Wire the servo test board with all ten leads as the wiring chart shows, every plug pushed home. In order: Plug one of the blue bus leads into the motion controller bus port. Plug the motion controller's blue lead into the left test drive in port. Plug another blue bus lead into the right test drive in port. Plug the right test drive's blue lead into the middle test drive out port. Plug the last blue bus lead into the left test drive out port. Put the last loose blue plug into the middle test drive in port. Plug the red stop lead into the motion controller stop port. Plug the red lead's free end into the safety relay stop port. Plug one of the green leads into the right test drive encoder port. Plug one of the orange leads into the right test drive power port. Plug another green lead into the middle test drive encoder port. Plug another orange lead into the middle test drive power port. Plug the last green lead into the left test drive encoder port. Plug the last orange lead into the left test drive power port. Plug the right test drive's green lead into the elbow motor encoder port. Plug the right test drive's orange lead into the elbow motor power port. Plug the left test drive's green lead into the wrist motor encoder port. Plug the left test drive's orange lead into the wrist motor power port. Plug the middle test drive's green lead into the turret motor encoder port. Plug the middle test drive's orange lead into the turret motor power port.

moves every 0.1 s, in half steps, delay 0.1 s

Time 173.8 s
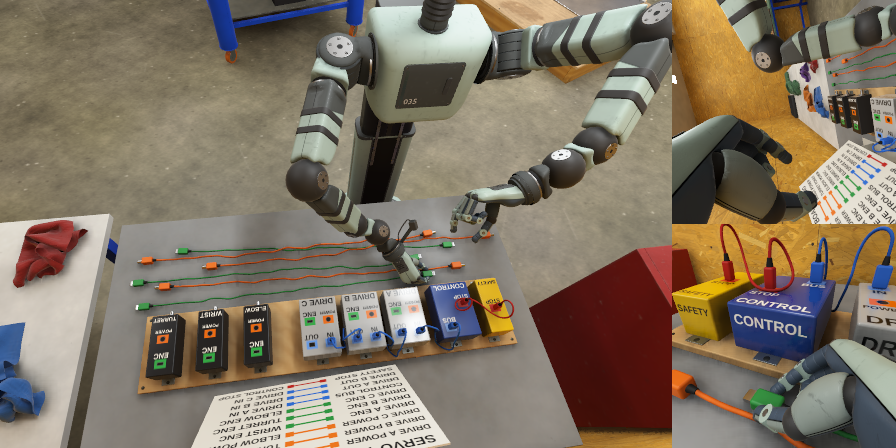C560 R577732347573567510514500401006t515525605i513550605m506537554r492534549e494650368 L571645334463563431592518466020t512483605i512438605m505464562r492466555e649583404

R440444495491482516500 Le505506496
R404456496485474523500 L497500503
R383466498482470526500t500513496r500501499 L489504500
R378470495482470526500 L480510493498500501500
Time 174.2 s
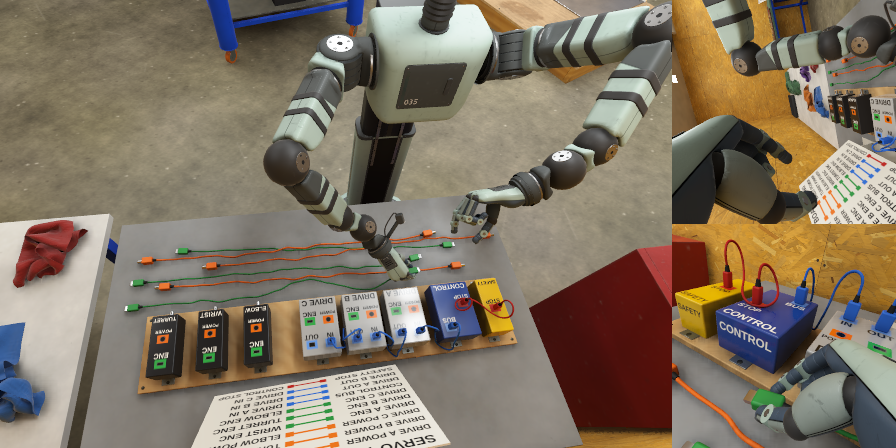C560 R561722345561578514528495404006t513525605i513551606m506538553r492535547e484636368 L571645334463562431592518466020t512483605i512438605m505464562r492466555e650583404

R376476496482470526500 L475520484
R376476494482470526500i502489496r500501500 L471526479498500501500
R376476494480470527500 L465528477496500501500
R376476496480470525500 L460530475
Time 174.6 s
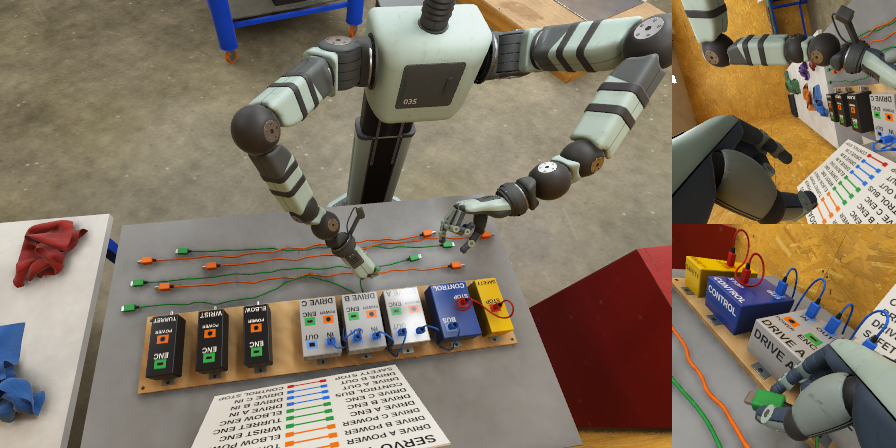C560 R534718344542590514550490414006t513525605i513551606m506538553r492536547e471621375 L565649330462561431592518466020t512483605i512438605m505464562r492466555e646586399

R379476497481472524500 L458534473496500501500
R379476497482472526500 L454538470494500502500
R379476497481470529500 L452540469494500502500
R378476495481470529500e481466533 L453542467494498502500
